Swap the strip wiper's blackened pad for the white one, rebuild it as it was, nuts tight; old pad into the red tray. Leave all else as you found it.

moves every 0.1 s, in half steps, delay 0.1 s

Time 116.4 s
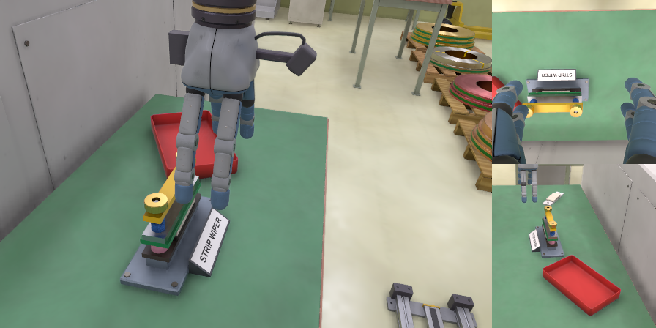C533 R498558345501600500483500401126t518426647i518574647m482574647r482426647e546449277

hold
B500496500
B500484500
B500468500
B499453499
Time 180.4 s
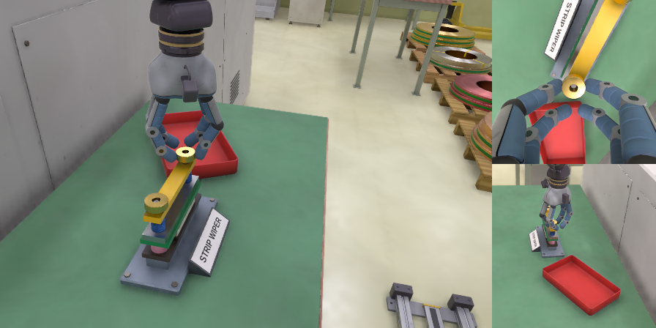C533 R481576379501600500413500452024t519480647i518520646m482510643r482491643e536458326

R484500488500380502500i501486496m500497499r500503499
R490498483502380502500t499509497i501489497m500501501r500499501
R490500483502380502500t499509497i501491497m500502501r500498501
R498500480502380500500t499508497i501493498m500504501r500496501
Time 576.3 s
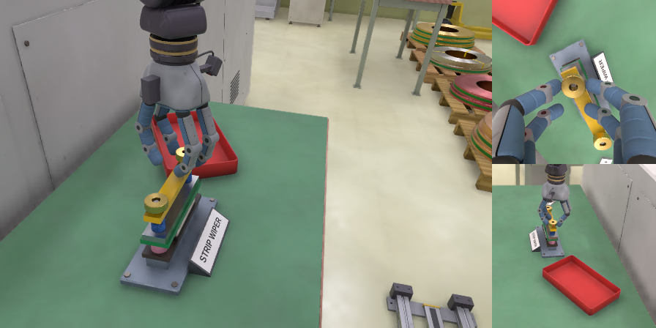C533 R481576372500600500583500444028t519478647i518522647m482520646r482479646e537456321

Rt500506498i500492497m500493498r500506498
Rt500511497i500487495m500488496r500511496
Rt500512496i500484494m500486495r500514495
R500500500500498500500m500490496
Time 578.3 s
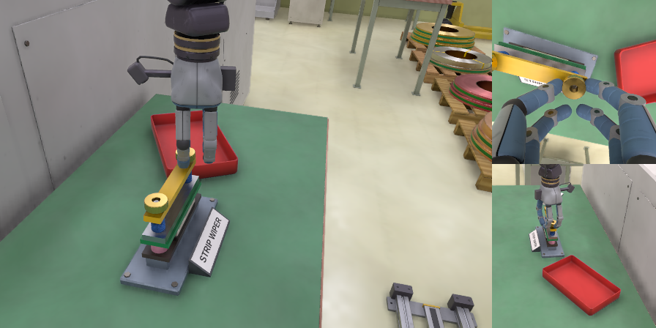C533 R488576377500600500478500597024t519480647i518521647m482510644r482489643e540455323

R491500513502380500500t499507497i500490496m500501500r500499500
R489500513502382500500t499505498i500492497m500505501r500495501
R485500510500382500500t499504498i501494498m500506502r500494502
R483498508502380500500t499505498i501491497m500503501r500497501
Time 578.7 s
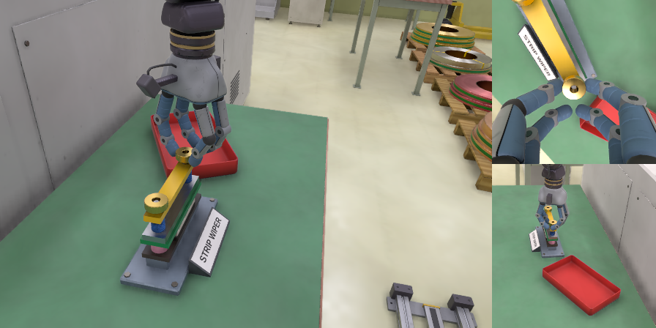C533 R485576380500600500409500540025t519480647i518521646m482511644r482488644e538457325

R482498502502380500500t500509497i501487496m500496499r500504499
R482500498502382500500t500511496i500485495m500493497r500507497
R482500498500382500500t500513496i500484495m500491497r500509497
R483500492500382500500r500506498
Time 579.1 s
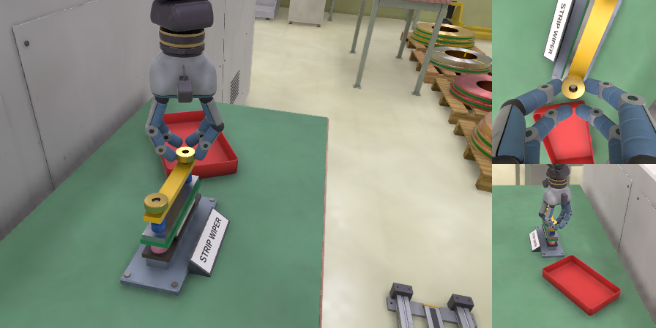C533 R482576380500600500408500460024t519480646i518520646m482507642r482492642e536458326

R485500490502380502500i500484494
R486500487502380502500t499511496i501486495m500499499r500501500
R492500483500380500500t499510497i501488497m500502501r500499501
R492500483500382500500t499508497i501491497m500504501r500497501
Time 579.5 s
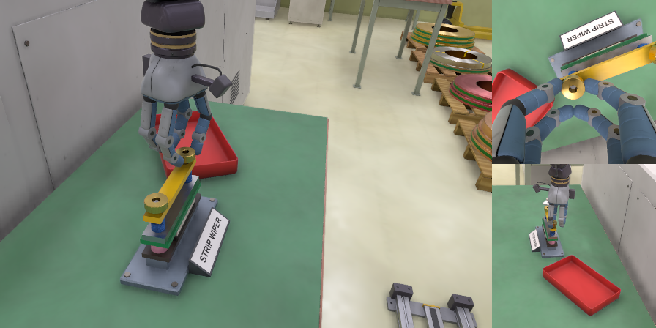C533 R479576378500600500458500409024t520480647i518519646m482506642r482493642e535458325

R500500482500382500500t499507498i501492498r500496502
R500500482502384502500i501492498m500504502r500495502
R502500484502404502500i501492498m500503501r500497501
R505500489500428500500i501492498m500501501
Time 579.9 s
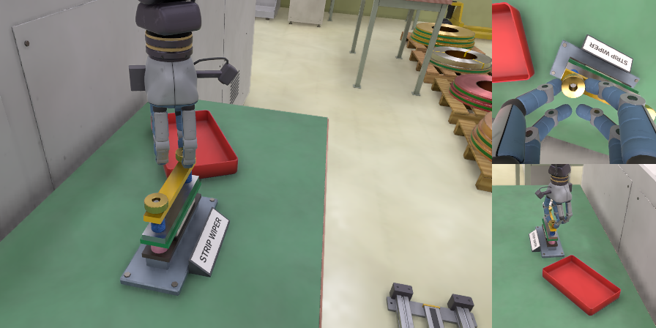C533 R479576374500600500543501410025t519479647i518520647m482511644r482488645e536457323

R504500496500460500500i501492498
Ri501492498
R500500498500498500500i501492498
R500500500t499506498i501493498m500501500r500499500
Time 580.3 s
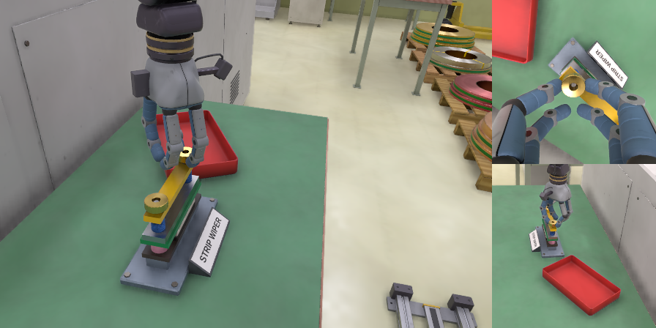C533 R480576373500600500558500419025t519479647i518520647m482511645r482488644e536457322

Ri501493498m500502500r500498500
Rt500504498i501495498r500499500
R500500500500506500500t500501499i500498499m500499500
R500500500500514500500t501500500i500501500m500499500r500501500
R498500504500528500500t500499500r500501500
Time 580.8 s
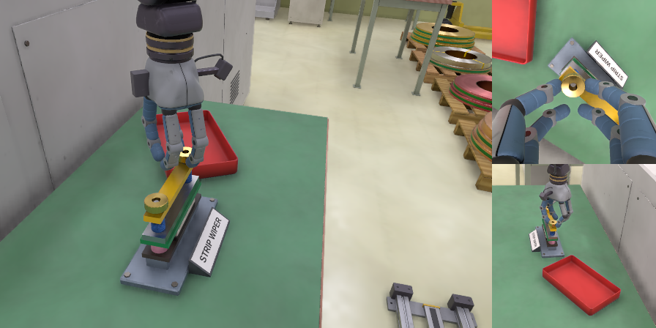C533 R480576373500600500554500416027t519478647i518521647m482512645r482487644e536457322

R497500506500544500500i500501500m500501500r500499500
R497500510500570500500t500499500i500501500m500502500
R498500514500592500500t500497500i500503500m500504500r500496500
R500500516498606500500t500494500i500506500m500510501r500490501
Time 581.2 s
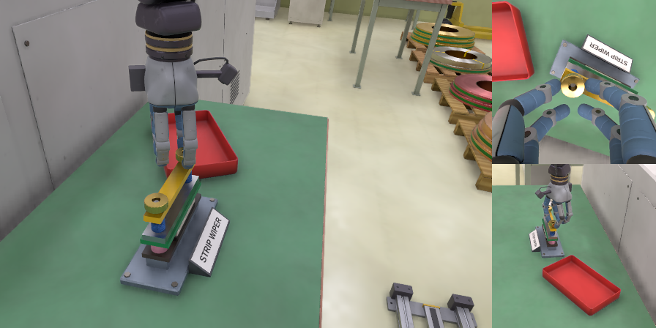C533 R479576375500600500512501401030t519476647i518522647m482513645r482486644e535457323

R502500516498608500500t500494500i500506500m500513502r500488502
R504500516498608500500t500497500m500512502r500490502
R508500515500608498500r500493501
R512500513500608498500
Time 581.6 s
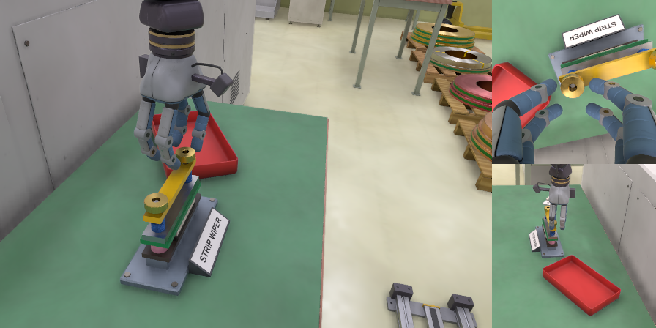C533 R480576378500600500440500420041t519471647i518528647m482526647r482474646e535458325

R513500511500608500500m500502500
R513500509498608500500
R515500504498608500500
R516502502498608500500
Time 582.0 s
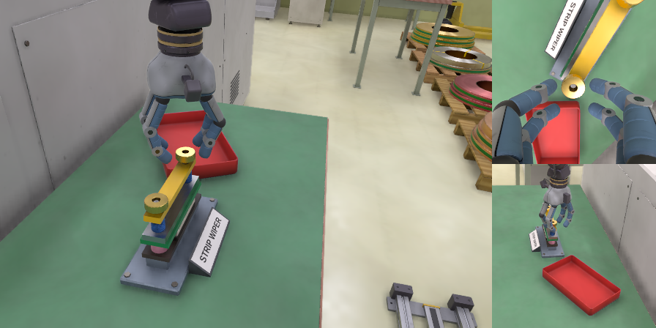C533 R482576380500600500401500483041t519471647i518528647m482528647r482472646e537458326

R518500498500608500500
R516500496500608500500
R513500492500608500500
R513500490498608500500
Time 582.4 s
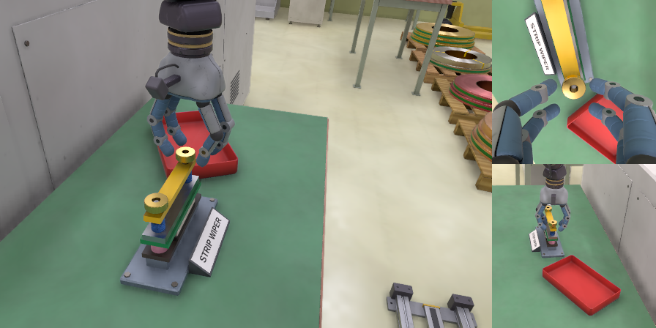C533 R485576380500600500412500547041t519471647i518528647m482528647r482472646e538457325

R511500489498606500500
R509500487498606500500
R506502485500600498500
R503500490500566498500
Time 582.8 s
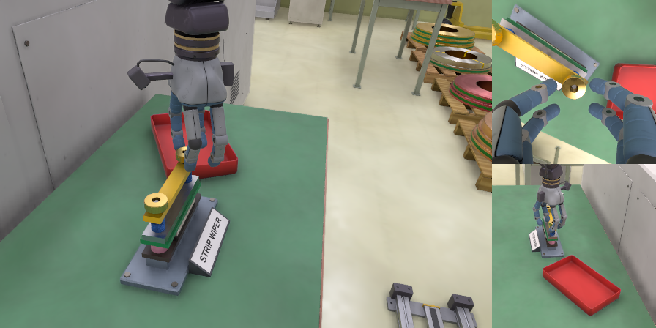C533 R487576377499600500467500595041t519471647i518528647m482528647r482472646e540456324

R502500496500528500500
hold
hold
Rt500503499i500497499m500498500r500501500
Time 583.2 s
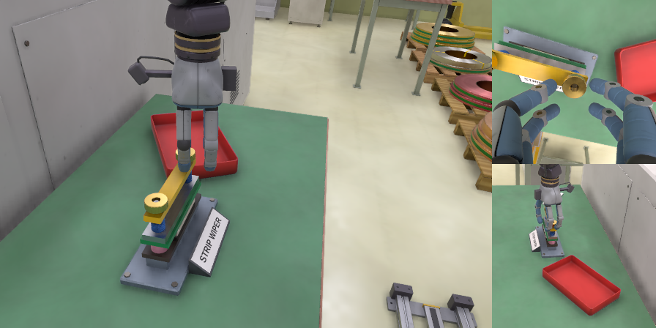C533 R488576376500600500488500599041t519471647i518528647m482528647r482472646e540455323

Rt500506499i500494499m500495500r500505500
Ri500494500r500508500
Rt500504500m500495500r500504500
Rt500504500i500496500m500495500r500504500
Rt500504500i500495500m500495500r500504500
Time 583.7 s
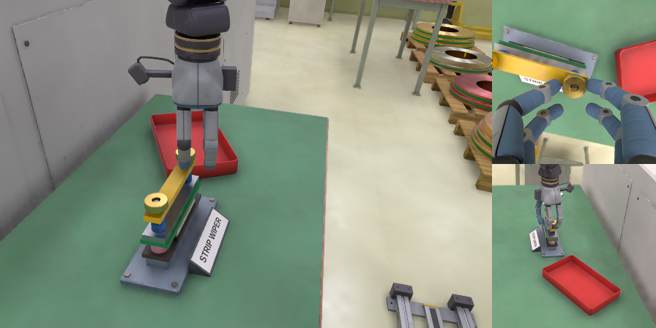C533 R488576376500600500487500599029t519477646i518523647m482523647r482478646e540455323

Rt500504500i500499500
Rt500502499i500494498m500496498r500504498
Rt500506497i500487495m500491496r500509496
Rt500510496i500482493m500486494r500514494
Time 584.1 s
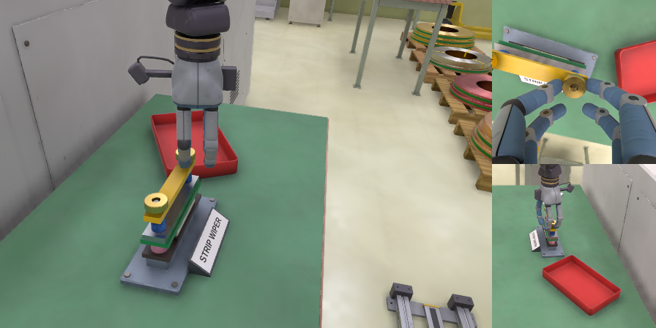C533 R488576376500600500487500599026t519480646i518522647m482518646r482482646e540455323

R500500500500498500500r500511496
R498498500500490500500t500510497i500482494m500492498r500508498
R498498502500478500500r500503500
R499500506500460500500
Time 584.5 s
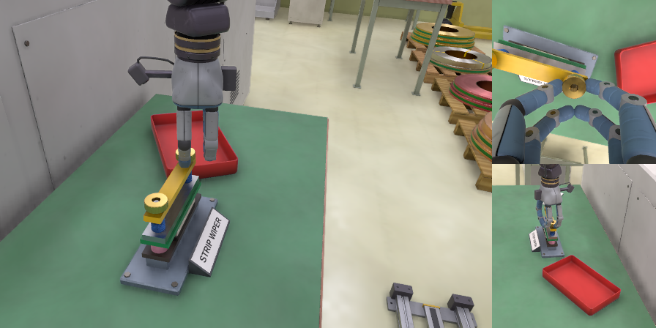C533 R488576376500600500485500599024t519481646i518521646m482507641r482493641e540455323

R497500508500440500500
R493498511500416500500
R491500511500398500500
R491500513502390500500
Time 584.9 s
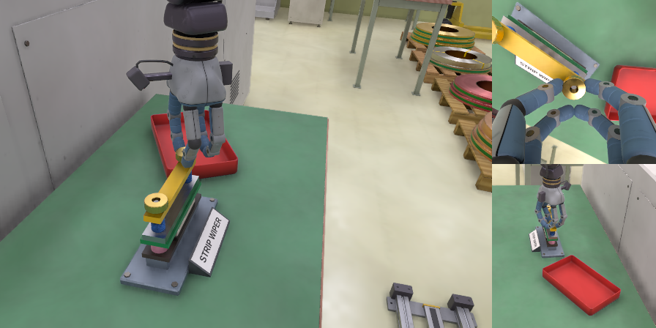C533 R486576378500600500441500580024t520480646i518520646m482506642r482493642e539456324

R487500510502388500500i500484495m500499500r500501500
R485500508502388500500t498509497i500485495
R485500506500388500500i501486496m500500499r500500499
R484500502500388500500t499508498i501487496m500500499r500500499
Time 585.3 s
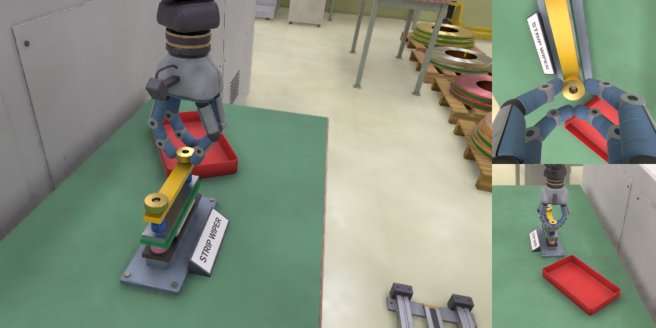C533 R484576380500600500401500516023t519480646i518520646m482507643r482493643e537458325

R484498500502388502500i501488496m500501500r500499500
R484500498502388502500i501487496
R485500492500390500500t499509497i501487496
R485500492500390500500t499508497i501488496
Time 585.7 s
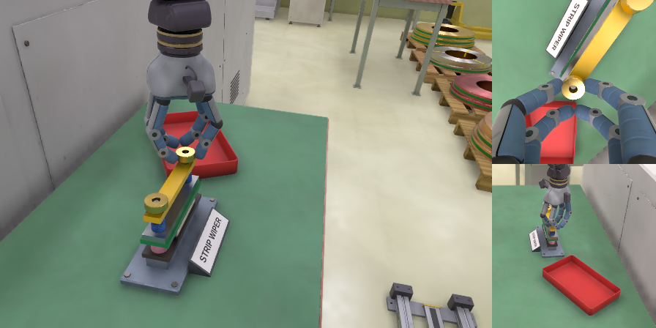C533 R481576379500600500418500442024t520480647i518520647m482508642r482492642e536458325

R490500485500388500500t499508497i501489497m500501501r500499501
R492498485502388502500t499507497i501490497m500502501r500498501
R494500485502388502500i501490497
R498500484502390502500t499507498i501492498m500502501r500498501
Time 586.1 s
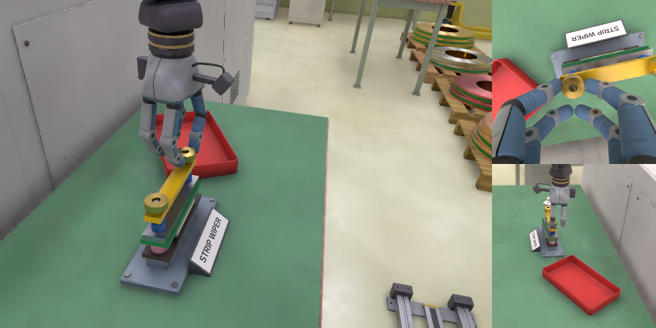C533 R479576377500600500482500402025t519479647i518520647m482509643r482491643e535458324

R500500484500392500500t499510497i501488496m500499499r500501499
R504500485500408500500t499512496i501485494m500495498r500505498
R505500489500430500500i501484494
R501500494500462500500i501485495
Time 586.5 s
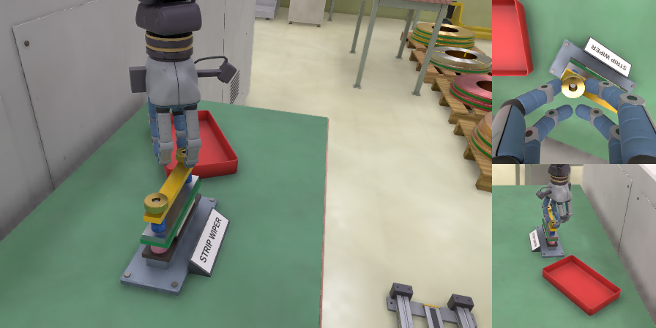C533 R480576374500600500548500412024t519479646i518519647m482507642r482492642e536457322

R500500498500486500500t500511496i501486495m500498499r500502499
Ri501487496m500499500r500501500
Rt500509497i501487496m500501500r500499500
Rt499507498i501491497
R500500500500504500500t500502499i500497499m500499500r500501500
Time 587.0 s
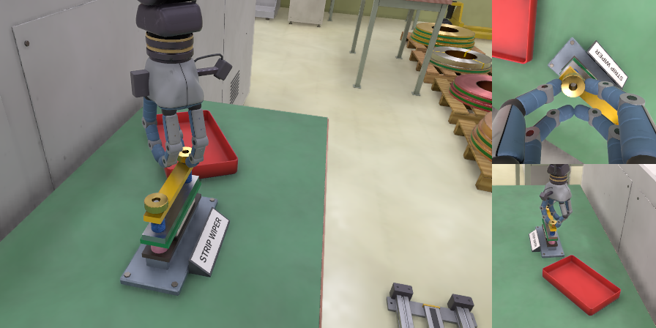C533 R480576373500600500557500418024t519479646i518520647m482507642r482492642e536457322

R500500502500512500500t500499500i500500499m500499500r500501500
R498500504500528500500i500501500m500501500r500499500
R497500506500546500500
R497500510500574500500t500499500i500501500m500502500r500498500
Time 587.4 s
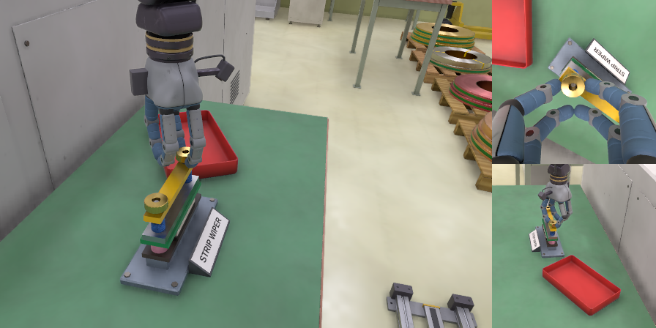C533 R479576374500600500541500409028t519477647i518521647m482508642r482492642e536457323

R498500514500598500500t500497500i500503500m500503500r500497500
R500500518498610500500t500493500i500506500m500511502r500489502
R502500518498614500500i500506500m500516503r500485503
R506500515498616498500t500496500m500515503r500485503
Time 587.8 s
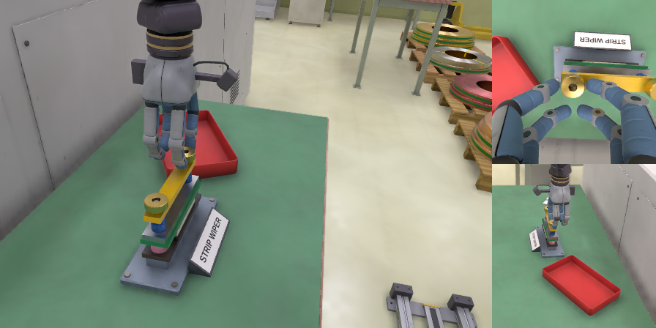C533 R479576377499600500470500405038t519472647i518526647m482516644r482483644e535458324

R510500513500616498500t499500500m500511502r500490502
R512500513500614500500r500494501
R513500511500614500500m500503501r500497501
R517502508498616500500t500501500m500502501
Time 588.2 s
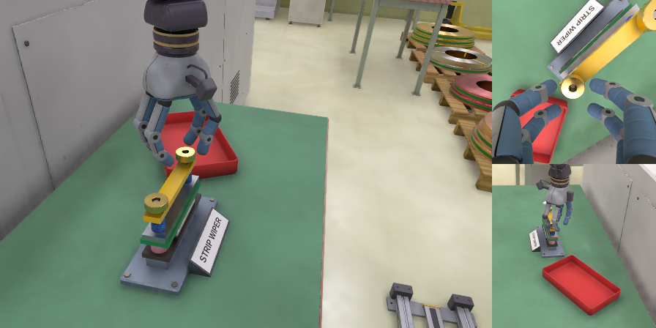C533 R481576380500600500411500455040t518471647i518528647m482527646r482473646e536458326

R519502504498616500500
R518500500500614500500
R516500496500614500500
R515500494498614500500
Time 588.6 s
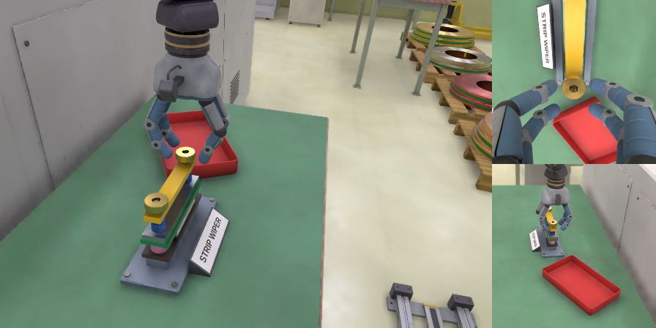C533 R484576380500600500403500524040t518472647i518528647m482528647r482472647e538457326

R515500490498616500500
R511500489498616500500
R508500485500614498500
R506500483498614498500
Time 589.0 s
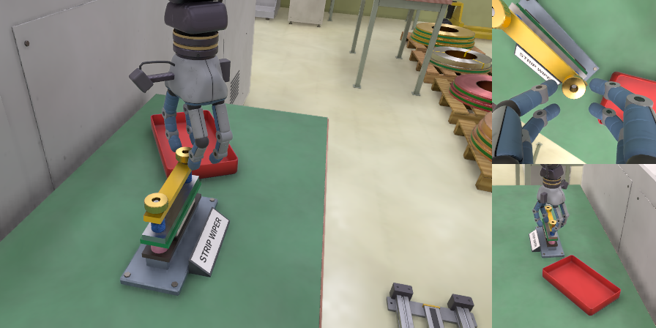C533 R487576378500600500459500591040t518472647i518528647m482528647r482472647e540456324

R504500481500614500500
R500500484500616500500
R496500482498616500500
R492500485498616500500
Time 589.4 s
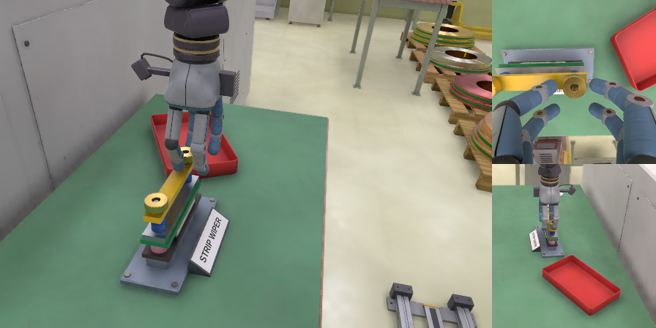C533 R487576374500600500538500593040t518472647i518528647m482528647r482472647e540455322

R488500485500614500500
R487500489500614500500
R485500492498614500500
R483500496498616500500
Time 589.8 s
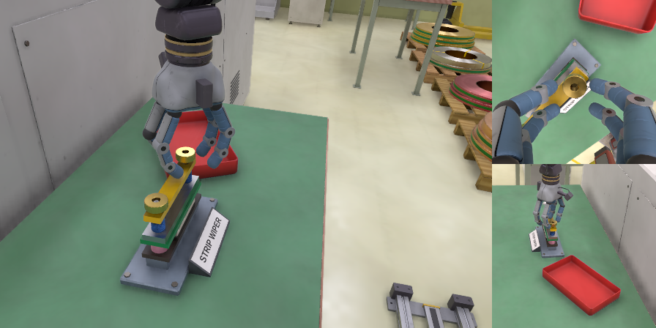C533 R485576372500600500593500537040t518472647i518528647m482528647r482472647e539455321

R482500498498616498500
R484500500500616500500
R484502502500608500500
R490500503500570500500
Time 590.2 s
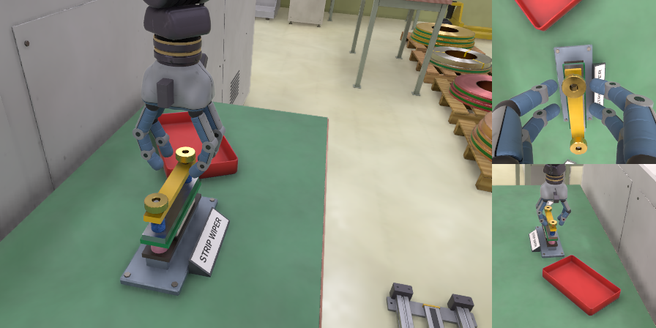C533 R482576372500600501592501460040t518472647i518528647m482528647r482472647e537456321

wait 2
R500500500500500500500
hold
Rt500502500i500498500m500498500r500502500
Rt500505500i500495500m500495500r500505500
Rt500505500m500495500
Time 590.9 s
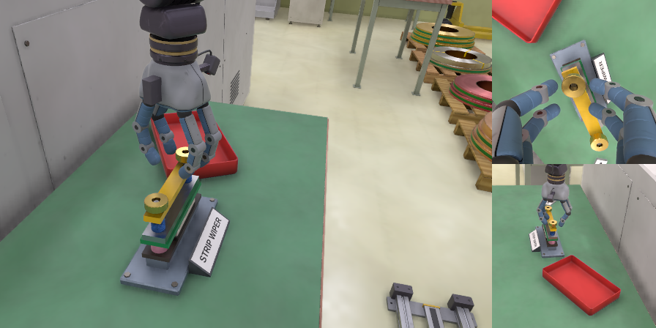C533 R481576372500600500586500449038t518473647i518527647m482527647r482473647e537456321

Rt500505500i500495500m500495500r500505500
Rt500505500i500495500m500495500r500505500
Rt500505500i500495500m500495500r500505500
Rt500503499i500495499m500495499r500504499
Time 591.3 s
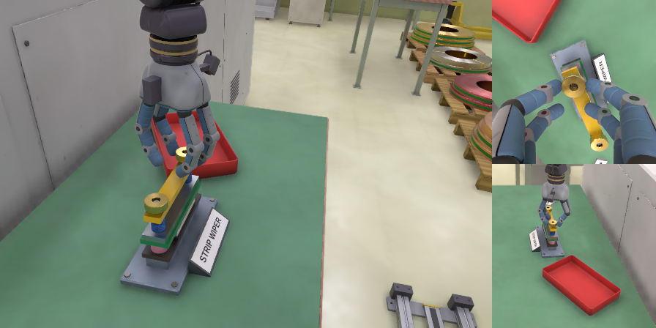C533 R481576372500600500586500449027t518479647i518522647m482521647r482480647e537456321

Rt500507497i500489496m500491496r500509496
Rt500511495i500483493m500486494r500514494
hold
R500500500t500512496i500483494m500491497r500509497
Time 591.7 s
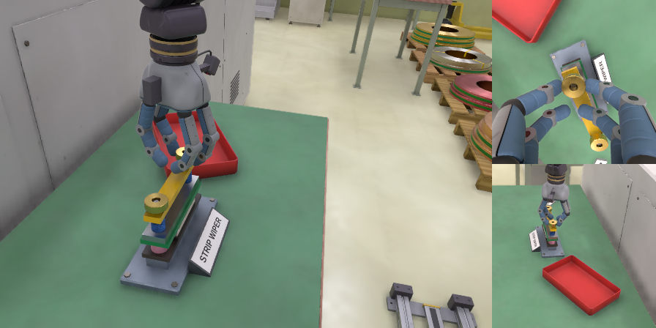C533 R481576372500600500586500449024t518480646i518520646m482510643r482490642e537456321

R502500498500490500500r500504499
R504500498500478500500r500502500
R506500497500458500500
R508500497500440500500
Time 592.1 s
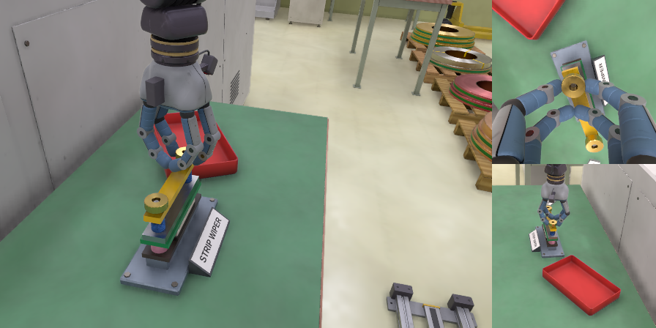C533 R482576372500600500593500462024t519480646i518520646m482506642r482493642e537456321

R512500499500414500500
R516500500500394500500
R517498506502384500500i500484495m500499500
R517498506502382500500t500510497r500501500
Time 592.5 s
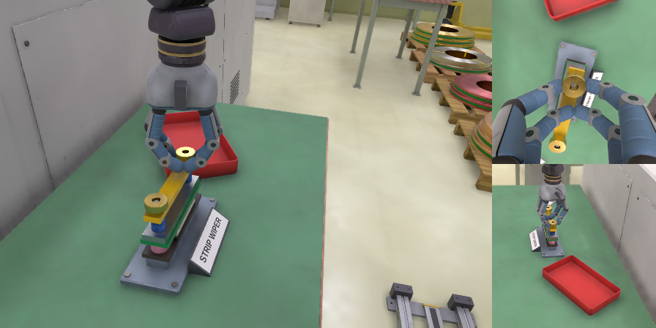C533 R485576372500600500596500529024t519480646i518520646m482507642r482493642e539455321

R515498508500382502500i500485495m500500501
R513500511500382500500t499509497i500486495r500499500
R510500517502382500500i500487496m500501501r500498501
R508500515502382500500t499507498i501489497m500503501r500497502
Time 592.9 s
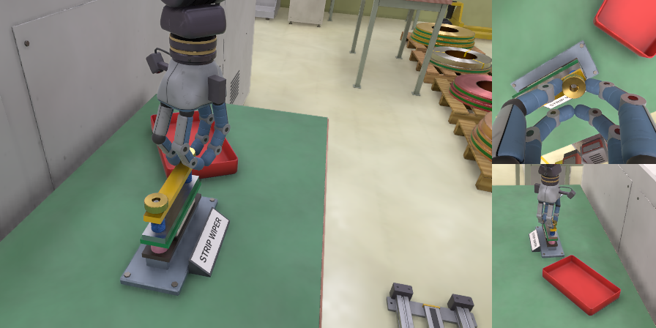C533 R487576374500600500545500589024t519480647i518520646m482507643r482492642e540455322

R506500515500382500500t499506498i501491497m500504501r500496502
R498500518500382500500t499505498i501492497m500505501r500495501
R498500516500382500500t499504499i501493498m500505501r500496501
R494500515500382500500i501493498m500503501
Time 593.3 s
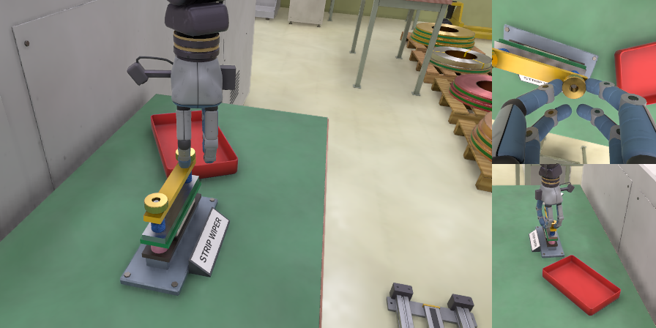C533 R487576377500600500465500594025t519480647i518521647m482512644r482487644e540456324

R489500513502382500500t500508497i501488496m500497499r500503499
R487500512502382500500t500509497i501485495m500494498r500506498
R485500510500382502500i501485495
R483500508500382500500t499509497i501485495
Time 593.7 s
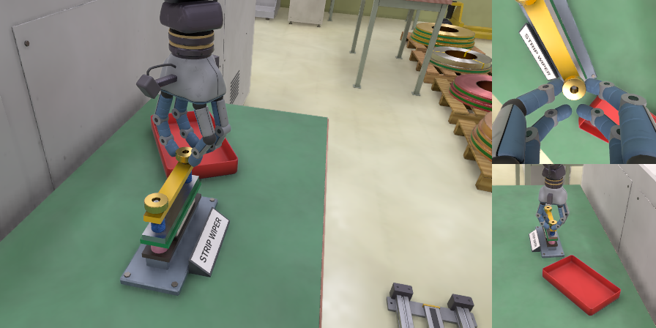C533 R485576379500600500408500538024t519480647i518520646m482509643r482491643e538457325

R482500504502382500500i501486495
R482500498502382500500t499508498i501489497m500502501r500498501
R484498500502382502500i501491498
R483500494500382502500t499507497i502491497m500503501r500496501
